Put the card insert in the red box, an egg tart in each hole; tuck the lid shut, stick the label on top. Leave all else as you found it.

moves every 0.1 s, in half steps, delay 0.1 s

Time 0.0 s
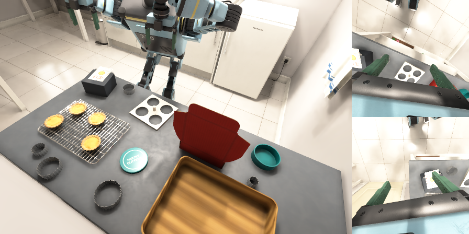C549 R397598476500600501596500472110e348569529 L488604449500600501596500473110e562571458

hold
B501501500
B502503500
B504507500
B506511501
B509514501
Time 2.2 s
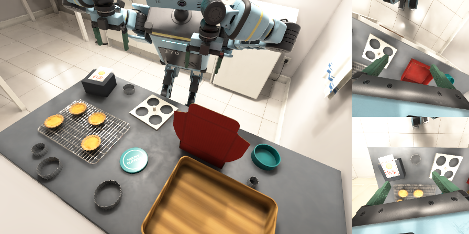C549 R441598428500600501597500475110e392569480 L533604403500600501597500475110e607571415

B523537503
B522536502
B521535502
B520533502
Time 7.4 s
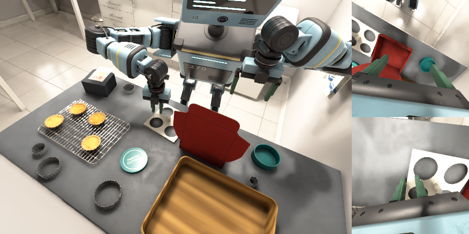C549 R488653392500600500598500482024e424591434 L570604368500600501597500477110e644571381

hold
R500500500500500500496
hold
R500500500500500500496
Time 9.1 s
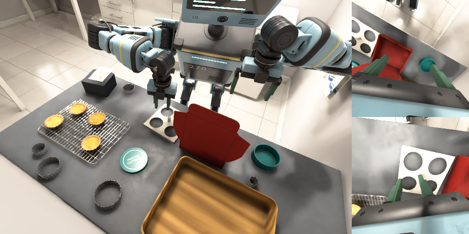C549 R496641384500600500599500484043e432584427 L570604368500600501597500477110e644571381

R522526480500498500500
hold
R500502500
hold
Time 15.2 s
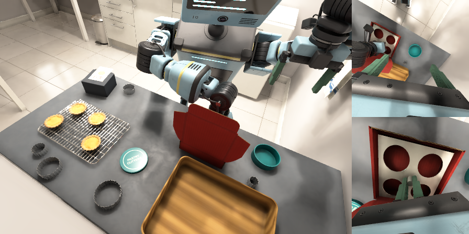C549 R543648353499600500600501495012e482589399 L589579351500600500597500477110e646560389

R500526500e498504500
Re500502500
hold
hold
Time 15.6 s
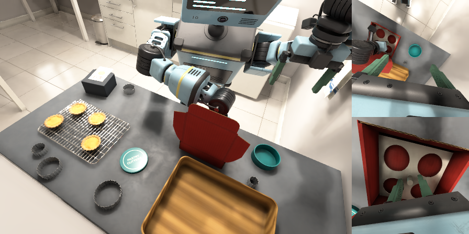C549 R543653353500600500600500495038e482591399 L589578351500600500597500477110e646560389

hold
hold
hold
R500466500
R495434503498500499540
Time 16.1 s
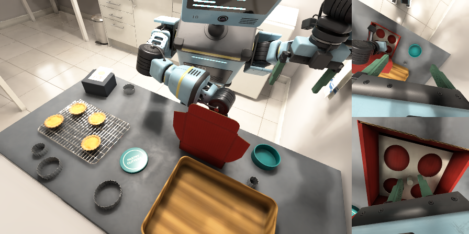C549 R543653353500600500600500495038e482591399 L589579351500600500597500477110e646560389

R467430510490494500540e459454518
R435448519484488502540e422456528
R405474524478482503535e389468542
R387496526474480504500e374486552
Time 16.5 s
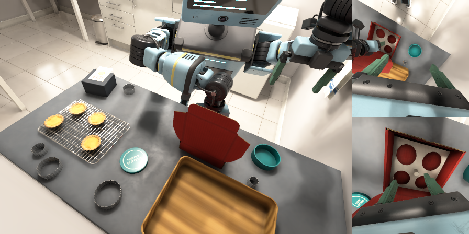C549 R536640355500600493600500499077e473583402 L589579351500600500597500477110e646560389

R380504522476480503500e376498560
R378504516482482504500e388504565
R377504508491484504500e402510566
R376500498495486505500e418516562
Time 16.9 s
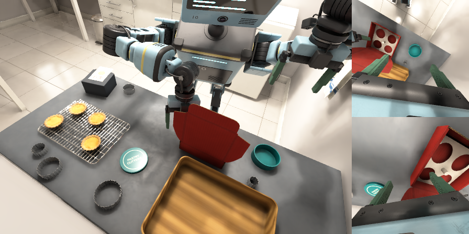C549 R510640359500597476599504514098e447581414 L589579351500600500597500477110e646560389

R375498492497490505500e432516559
R376496488497494503500e440514559
R379492481494500499500
R378488477489506498500
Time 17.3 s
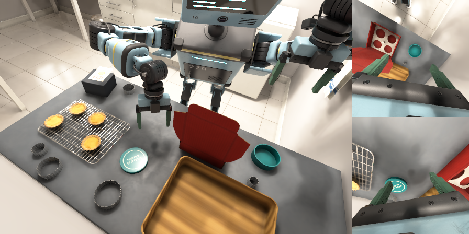C549 R484639357500596473597506521098e430585428 L589579351500600500597500477110e646560389

R377488473487512499500
R378486469485514497500e468514547
R380484468482516494500e473514541
R382484468482518494500e478514536
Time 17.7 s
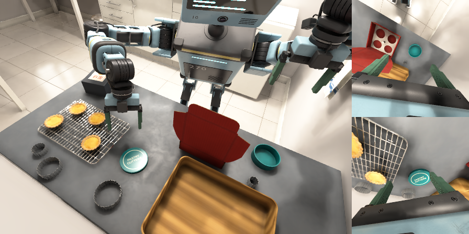C549 R458637351500593464599506514098e421589439 L589579351500600500597500477110e646560389

R384490468482518494500e482518529
R392500470484518493500e487518522
R425522478488512494500e491520512
R458540489493506497500e492520510
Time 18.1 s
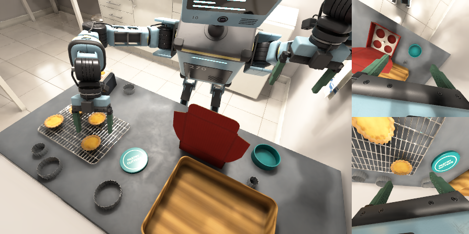C549 R433635344499588453600501501098e417593445 L589579351500600500597500477110e646560389

R485538495
R497514497498502500500
R502504500
hold
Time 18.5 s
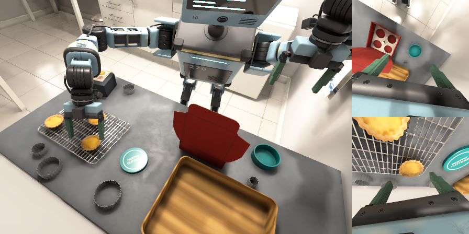C549 R427641342499587450600500498098e416596446 L589579351500600500597500477110e646560389

hold
hold
R507518496
R511536493
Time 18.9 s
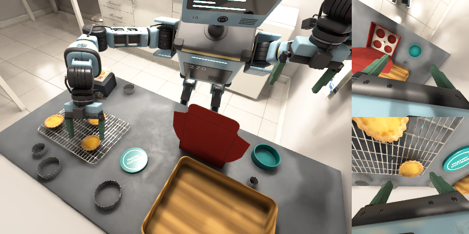C549 R428642342499586450600500497098e416596446 L589579351500600500597500477110e646560389

R507544494
R501538498
R502524500
hold
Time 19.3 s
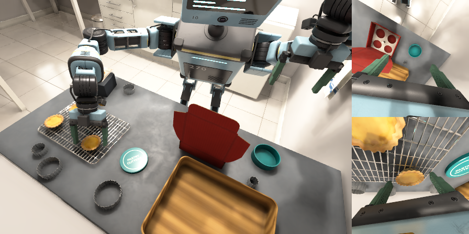C549 R429650342499587450600500497098e416599445 L589579351500600500597500477110e646560389

hold
R498498500500500500464
hold
R500500500
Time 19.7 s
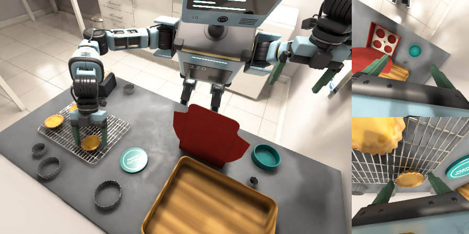C549 R429650342499587450600500497082e416599445 L589579351500600500597500477110e646560389

hold
hold
hold
R500500500500500500497
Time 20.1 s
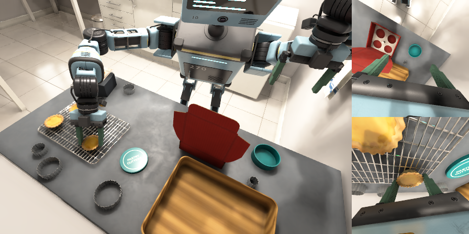C549 R429650342499587450600500497063e416599445 L589579351500600500597500477110e646560389

hold
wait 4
R500470500500500500497
R505440503500500500496e501474504
R527430508500498500509e505466503
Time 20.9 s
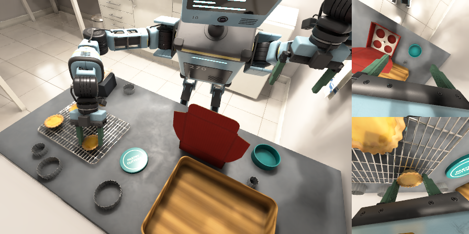C549 R429649342499587450600500497061e416599445 L589579351500600500597500477110e646560389

R555444514500494502497
R585468521500492502500
R609488528500490502500
R620498532500488502496
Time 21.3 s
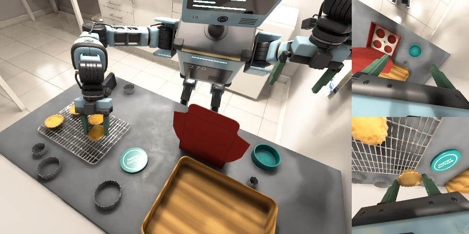C549 R440637345500587450600501501059e417593445 L589579351500600500597500477110e646560389

R623498533500488502509e512480483
R623496533502488501497
R622496531502488501509
R620498530500488502500
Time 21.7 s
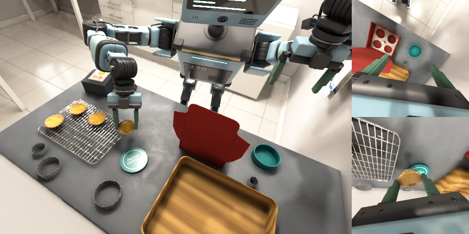C549 R466636352502587450599503510058e419590441 L589579351500600500597500477110e646560389

R622500529500488502500e534478453
R625498524500488502500e545474444
R625498518499486502500e557474437
R625500506499484504500e568478431
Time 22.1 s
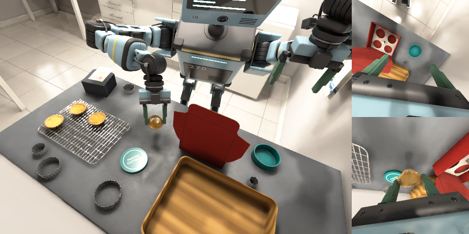C549 R492635359505587451598505518057e427585431 L589579351500600500597500477110e646560389

R623498492499486504500e580480428
R622496476498490500500e592486427
R619496462500494498500e593494433
R614494451499496494500e597498440
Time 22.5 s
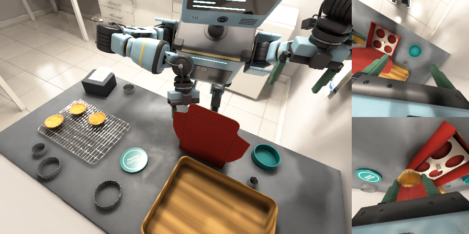C549 R519635358508587451596507528058e445581416 L589579351500600500597500477110e646560389

R611496446498498490500e593506450
R598500444500500490500
R578506447500500492500
R538520452
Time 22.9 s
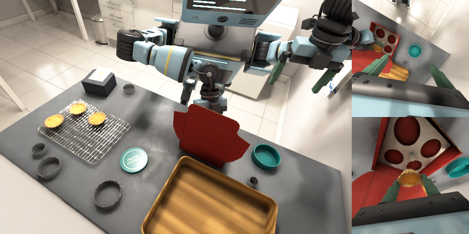C549 R543634347513586451596502529058e466582405 L589579351500600500597500477110e646560389

R505530460
R490524476
R493512489
R497502497
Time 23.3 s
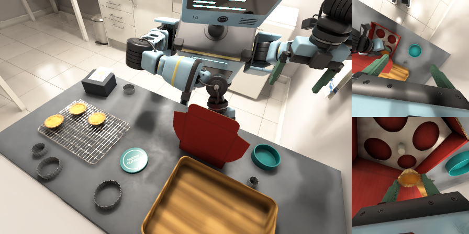C549 R547639339514586451596501529058e472587401 L589579351500600500597500477110e646560389

hold
hold
R498500500500500498500
hold
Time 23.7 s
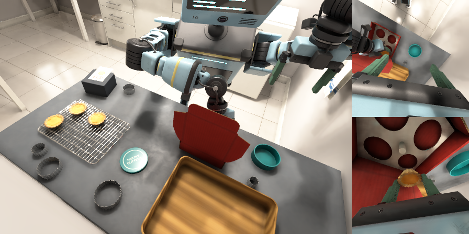C549 R547640339514586451596501529058e472587401 L589579351500600500597500477110e646560389

R500508502
R502522501500502500500
R502538501e505508495
R500544500e505516495
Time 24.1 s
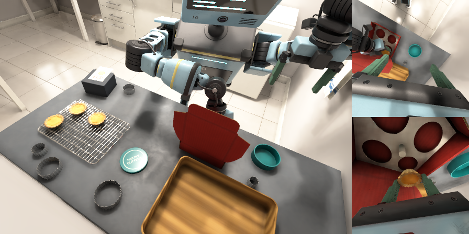C549 R547643339515586451596500528058e471589401 L589579351500600500597500477110e646560389

R500544500e503518495
R500542500e501522496
R500530500500500500519
R500514500
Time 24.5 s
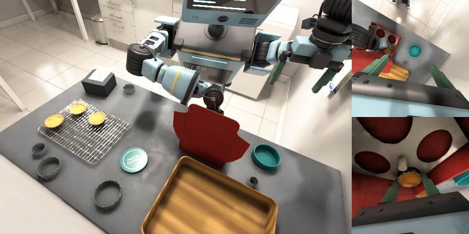C549 R547652339515586451596500528058e472592400 L589579351500600500597500477110e646560389

hold
hold
hold
hold
R500470500
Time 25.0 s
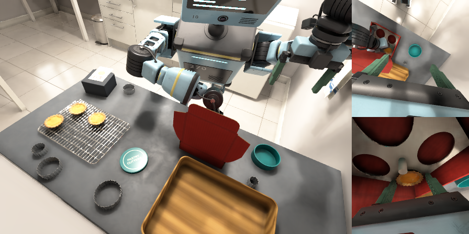C549 R547653339515586451596500528077e472594400 L589579351500600500597500477110e646560389

R500438502
R508420517
R510426535502500500521e497450513
R474448549508504500500
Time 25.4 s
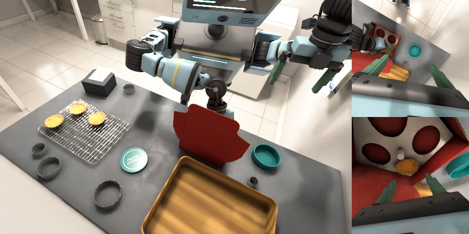C549 R548640341515586451596500528077e471589401 L589579351500600500597500477110e646560389

R428476554516510500500
R399496550520512499500
R387506545523512501500e415498540
R384510541523512501500
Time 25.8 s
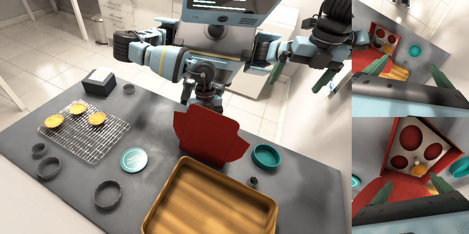C549 R533635352512591460598497522098e460583407 L589579351500600500597500477110e646560389

R384508541521512501500
R382508540521510501500
R384508539519510502500e429508556
R384506539517508504500e432504561
